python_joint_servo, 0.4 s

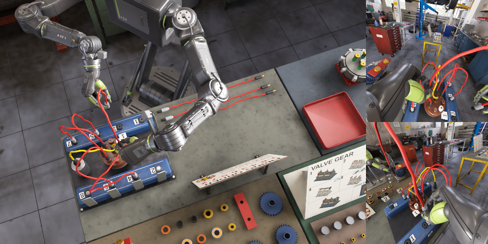R joints 93 17 -84 113 48 -71 123, 461 128 249, 7 66 -75, 99 -12 -1, 4, tips 13 34 125, 15 60 126, 6 45 63, -10 43 55, -22 42 51. L joints 80 53 -46 67 107 -79 15, 579 297 321, -13 -68 -72, -98 21 -2, 2, tips 16 -35 124, 16 -59 126, 6 -45 62, -10 -43 56, -22 -41 51. Torso joints 439. Base. Camera 816 689 1458, -34 -21 -92, -53 85 0
right.servo_j([1.624, 0.301, -1.458, 1.965, 0.832, -1.234, 2.151])
right.gripper.move(0.004)
right.move_thumb(0.013, 0.034, 0.125)
right.move_index(0.015, 0.060, 0.126)
right.move_middle(0.006, 0.045, 0.063)
right.move_ring(-0.010, 0.043, 0.055)
right.move_little(-0.022, 0.042, 0.051)
left.servo_j([1.389, 0.923, -0.800, 1.161, 1.868, -1.372, 0.255])
left.gripper.move(0.002)
left.move_thumb(0.016, -0.035, 0.124)
left.move_index(0.016, -0.059, 0.126)
left.move_middle(0.006, -0.045, 0.062)
left.move_ring(-0.010, -0.043, 0.056)
left.move_little(-0.022, -0.041, 0.051)
torso.move(0.439)
base.move(0.000, 0.000, 0.000)

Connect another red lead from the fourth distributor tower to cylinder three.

right.servo_j([1.462, 0.226, -1.609, 1.907, 0.569, -1.175, 2.268])
right.gripper.move(0.000)
right.move_thumb(0.016, 0.049, 0.119)
right.move_index(0.017, 0.046, 0.121)
right.move_middle(0.006, 0.046, 0.063)
right.move_ring(-0.010, 0.044, 0.055)
left.servo_j([1.347, 0.853, -0.822, 0.967, 1.886, -1.371, 0.046])
left.gripper.move(0.001)
left.move_thumb(0.018, -0.056, 0.116)
left.move_index(0.019, -0.038, 0.117)
left.move_little(-0.021, -0.041, 0.052)
